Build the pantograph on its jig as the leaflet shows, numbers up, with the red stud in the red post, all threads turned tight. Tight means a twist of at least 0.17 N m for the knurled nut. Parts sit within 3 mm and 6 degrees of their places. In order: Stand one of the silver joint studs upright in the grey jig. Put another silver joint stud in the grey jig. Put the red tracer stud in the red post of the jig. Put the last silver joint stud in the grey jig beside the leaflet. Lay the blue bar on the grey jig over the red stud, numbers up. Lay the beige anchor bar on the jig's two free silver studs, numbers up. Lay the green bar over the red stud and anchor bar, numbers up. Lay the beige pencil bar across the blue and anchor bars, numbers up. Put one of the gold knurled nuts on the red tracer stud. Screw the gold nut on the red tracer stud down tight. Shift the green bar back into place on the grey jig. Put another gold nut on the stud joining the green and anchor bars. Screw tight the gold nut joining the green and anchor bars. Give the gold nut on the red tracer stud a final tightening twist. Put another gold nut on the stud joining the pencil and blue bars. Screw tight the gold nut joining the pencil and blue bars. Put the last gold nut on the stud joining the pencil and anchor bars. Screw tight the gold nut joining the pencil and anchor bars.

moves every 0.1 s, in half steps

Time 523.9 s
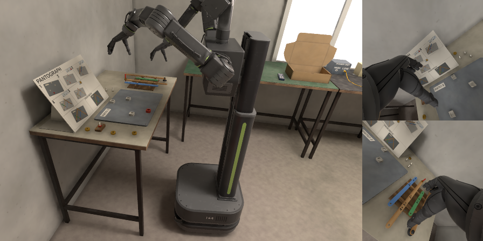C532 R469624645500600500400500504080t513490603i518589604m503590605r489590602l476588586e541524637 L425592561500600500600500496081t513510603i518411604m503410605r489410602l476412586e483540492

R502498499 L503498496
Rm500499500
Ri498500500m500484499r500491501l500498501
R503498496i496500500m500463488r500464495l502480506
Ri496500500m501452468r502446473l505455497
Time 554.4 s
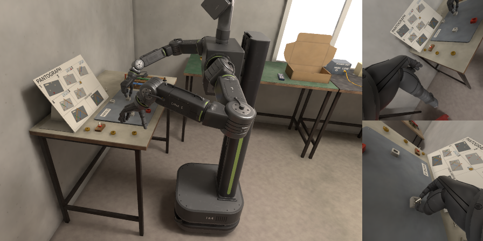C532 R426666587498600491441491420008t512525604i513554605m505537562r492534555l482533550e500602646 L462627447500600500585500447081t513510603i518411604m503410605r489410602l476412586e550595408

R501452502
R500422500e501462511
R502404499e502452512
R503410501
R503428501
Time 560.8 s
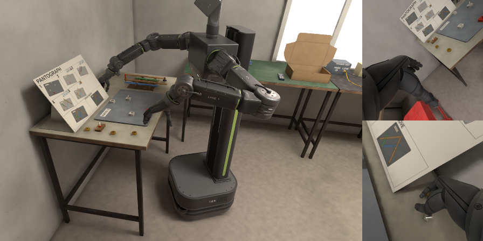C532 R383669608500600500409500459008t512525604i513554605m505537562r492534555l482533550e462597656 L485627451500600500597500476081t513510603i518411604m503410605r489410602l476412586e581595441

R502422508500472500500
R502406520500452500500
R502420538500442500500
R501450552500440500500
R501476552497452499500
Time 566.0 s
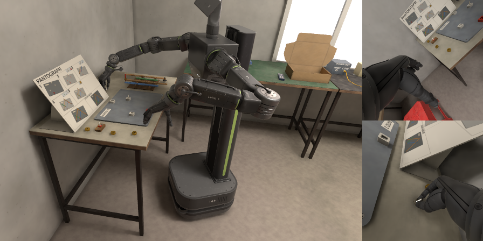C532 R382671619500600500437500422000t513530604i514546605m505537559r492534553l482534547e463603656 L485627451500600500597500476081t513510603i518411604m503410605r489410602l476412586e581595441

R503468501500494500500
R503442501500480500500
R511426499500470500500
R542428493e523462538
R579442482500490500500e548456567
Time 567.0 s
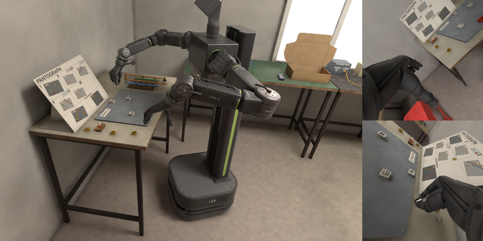C532 R407656605499600501453500412000t513530604i514546605m505537559r492534553l482534547e473593670 L485627451500600500597500476081t513510603i518411604m503410605r489410602l476412586e581595441

R572500369499450498500e461504462
R570500369499448498500
R569498367499446498500
R570500369499446498500
R567498368499448498500
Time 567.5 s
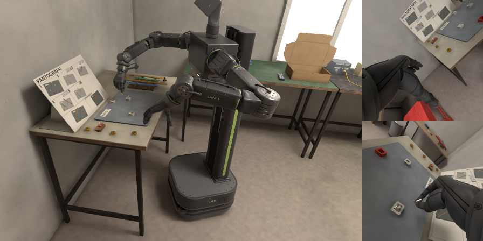C532 R421656578499600501489501401000t513530604i514546605m505537559r492534553l482534547e465595661 L485627451500600500597500476081t513510603i518411604m503410605r489410602l476412586e581595441

R565500369499448498500t501503499i500499500e446514418
R565498369499448498500e446510409
R566498371500448500500
R567498372498448501500i500497499
R561502382498450501500t500501500
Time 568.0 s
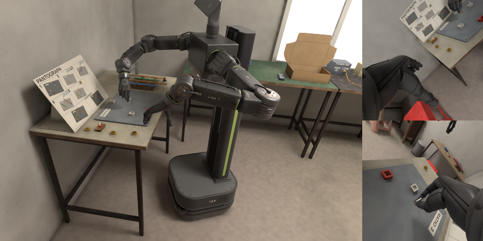C532 R433656554500600501522501402000t513531604i513547605m505537559r492534553l482534547e454597642 L485627451500600500597500476081t513510603i518411604m503410605r489410602l476412586e581595441

R553508396497456499500
R538522427499470498500
R522534461
R510534485e499516478
R505528497e500512488
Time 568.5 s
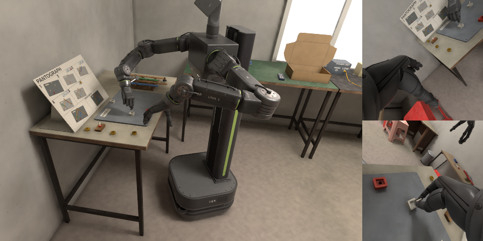C532 R440661539501600501542500409000t513531604i514546605m505537559r492534553l482534547e451602628 L485627451500600500597500476081t513510603i518411604m503410605r489410602l476412586e581595441

R503520501e502508495
R501512502e501504497
R501508502
hold
hold
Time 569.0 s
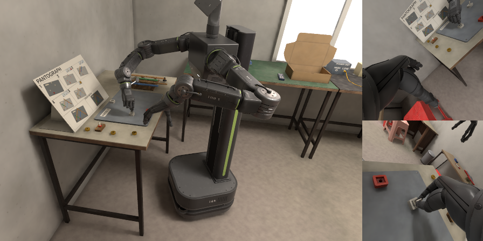C532 R440664539500600500542500409000t513531604i514546605m505537559r492534553l482534547e451603627 L485628451500600500597500476081t513510603i518411604m503410605r489410602l476412586e581595441

hold
hold
R500502504498506501500
R500506504498512501500
R499508503
R500506500
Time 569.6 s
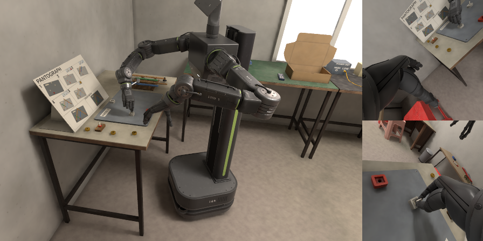C532 R440665539500600500537500407000t513531604i514546605m505537559r492534553l482534547e451603628 L485627451500600500597500476081t513510603i518411604m503410605r489410602l476412586e581595441

R500506500
R500506500
R501508502
R502508504
Rt500503499
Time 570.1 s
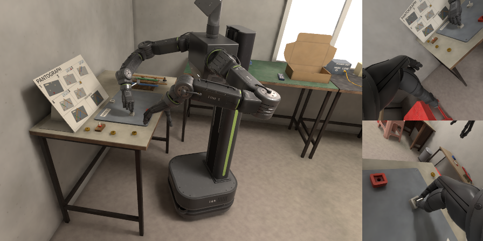C532 R440666539500600500537500407000t513531604i514546605m505537559r492534553l482534547e452604628 L485627450500600500597500476081t513510603i518411604m503410605r489410602l476412586e581595441

hold
hold
Rt500502499
hold
hold
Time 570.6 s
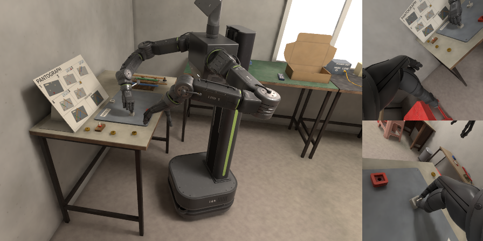C532 R440667539500600500537500407000t513531604i514547605m505537559r492534553l482534547e452605628 L485627451500600500597500476081t513510603i518411604m503410605r489410602l476412586e581595441

Rt500501500i500499500
Rt500500501i500501500
Rt500499500
Rt500498500i500502500
Rt500497500i499502500
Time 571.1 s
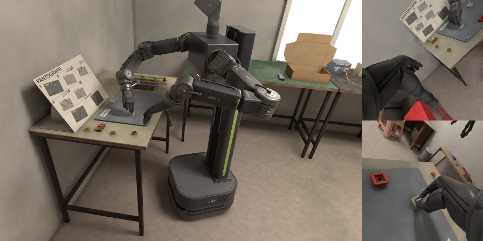C532 R440667539500600500537500407000t513530604i514548605m505537559r492534553l482534547e452605628 L485627451500600500597500476081t513510603i518411604m503410605r489410602l476412586e581595441

Rt500497500i499503500
Rt500496500i499506500m500500501r500500501l500500501
Rt500496500m500500502r500500502
hold
Rm500500502l500500501
Rr500500501
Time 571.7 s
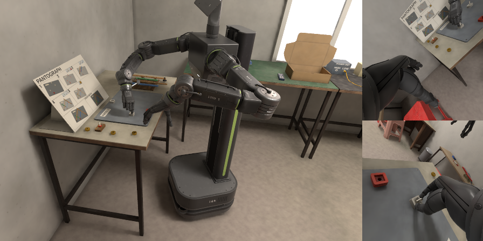C532 R440667539500600500537500407008t512524604i513554605m506537562r492534555l482534549e452605628 L485627451500600500597500476081t513510603i518411604m503410605r489410602l476412586e581595441

hold
Rl500499501
Rm500500501
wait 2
R501480502500504500500
R501460502500510500500
R495436496500530500500
R486428487500550500500
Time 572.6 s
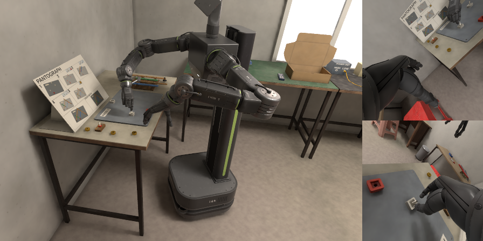C532 R439660539500600500528500404008t512524604i513554605m506537563r492534555l482533550e451602630 L485627451500600500597500476081t513510603i518411604m503410605r489410602l476412586e581595441

R459442459500568500500e486450478
R430464426500576500500e482462437
R409484404500580500500e482474405
R399494394498582501500e487486384
R399496394499580503500e495490375
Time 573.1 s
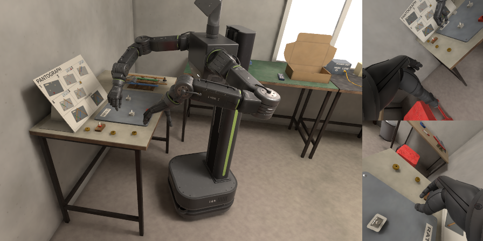C532 R424655523501600501474501403008t512524604i513554605m506537563r492534555l482533550e448594618 L485628450500600500597500476081t513510603i518411604m503410605r489410602l476412586e581595441

R403496398497576504500
R416496414498566505500
R432496430498554505500
R453498451497538504500
R469498469499526503500
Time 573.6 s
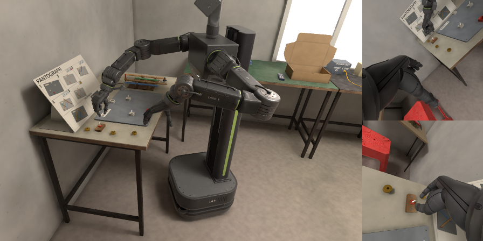C532 R410654507501600500440501420009t512524604i513554605m506537563r492534555l482533550e450595595 L485628450500600500597500476081t513510603i518411604m503410605r489410602l476412586e581595441

R481500483499516503500
R488500491499510503500
hold
R496498497500504500500
R500498500
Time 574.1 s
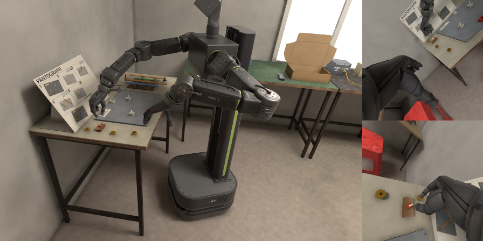C532 R407654504500600500434500425009t512524604i513554605m506537563r492534555l482533550e452595590 L485627451500600500597500476081t513510603i518411604m503410605r489410602l476412586e581595441

hold
hold
R497518504
R493538504
R492552502
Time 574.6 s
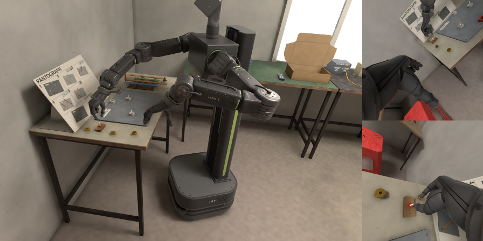C532 R406658504501600500434501425009t512524604i513554605m506537563r492534555l482533550e452597589 L485627451500600500597500476081t513510603i518411604m503410605r489410602l476412586e581595441

R494554501
R498548501
R501538502499500503500
R502526504
R502516504
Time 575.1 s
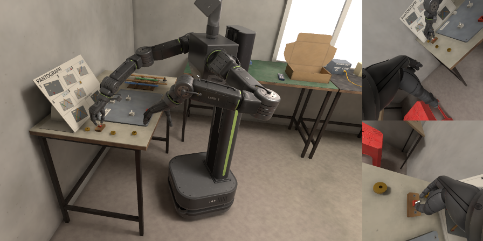C532 R405667504500600500434500425009t512524604i513554605m506537563r492534555l482533550e455603586 L485627451500600500597500476081t513510603i518411604m503410605r489410602l476412586e581595441

hold
R504504503
hold
R501500502
hold
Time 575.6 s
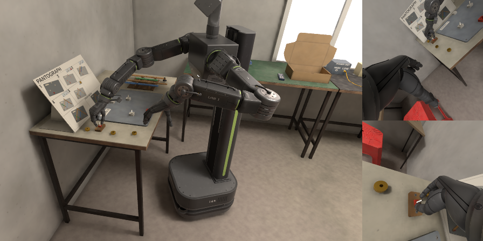C532 R405668504500600500434500425009t512524604i513554605m506537563r492534555l482533550e455603586 L485627451500600500597500476081t513510603i518411604m503410605r489410602l476412586e581595441

hold
hold
R503498505
Re500492500
R502496508
R503496505
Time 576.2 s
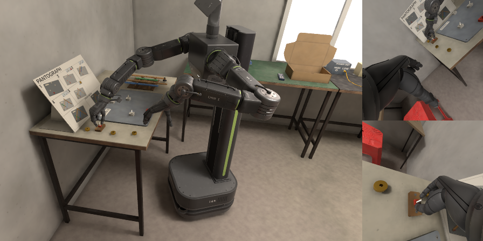C532 R405668505500600500434500425009t512524604i513554605m506537563r492534555l482533550e455603586 L485627451500600500597500476081t513510603i518411604m503410605r489410602l476412586e581595441

hold
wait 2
R501498502t500504500i501495500
hold
Rt500504500i501494500
Rt500504500i500496500
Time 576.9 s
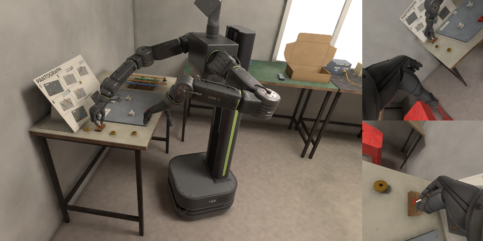C532 R405668505500600500434500425003t513527604i513550606m506537563r492534555l482533550e455602586 L485627451500600500597500476081t513510603i518411604m503410605r489410602l476412586e581595441

Rt500501500
Rt500502499i500497499m500500498r500500499l500500499
Rt500501500i500499500m499500500r499500500l501500500
Rt500502499i500497499m500500499r500500499l500500499
Rt500502500m500500499r500500499
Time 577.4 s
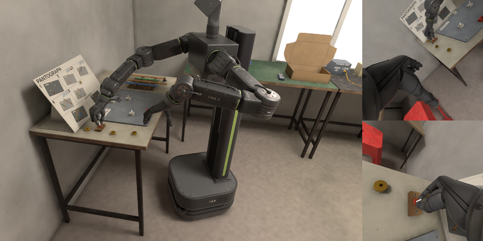C532 R405668505500600500434500425000t513530604i513547605m505537562r491534555l482533550e455602586 L485627451500600500597500476081t513510603i518411604m503410605r489410602l476412586e581595441

Rm500500498r500500498l500500498
Rm500500498
hold
Rt500502499
Rr500501499l500501500
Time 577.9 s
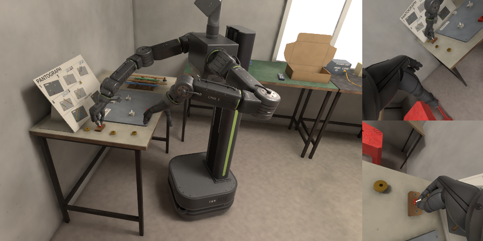C532 R405668505500600500434500425000t513530604i514546605m505537560r491534553l482533548e455602586 L485627451500600500597500476081t513510603i518411604m503410605r489410602l476412586e581595441

Rm500500499
hold
hold
R502486504500498500500
R502470504500492500500
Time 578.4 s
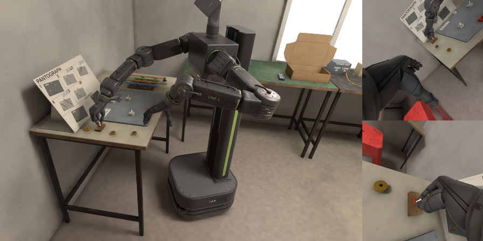C532 R405667505500600500434500425000t513530604i514546605m505537559r491535552l482534548e454602586 L485628450500600500597500476081t513510603i518411604m503410605r489410602l476412586e581595441

R505450504500478500500
R510436510500460500500
R537444530500442500500
R569460556499430498500
R595476578499422498500
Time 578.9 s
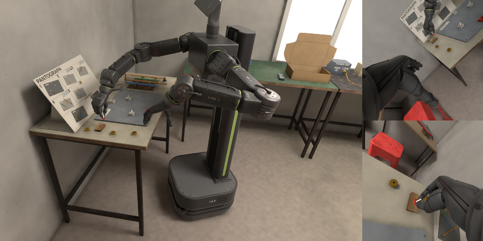C532 R412657510499600500463500407000t512530604i514546605m505537559r491535552l482534548e451599596 L485628450500600500597500476081t513510603i518411604m503410605r489410602l476412586e581595441

R611486590499420498500e486506621
R618494595501418497500e496508614
R621498596501418497500e503512601
R623500597501418497500e509514595
R621500596501418497500e512514585
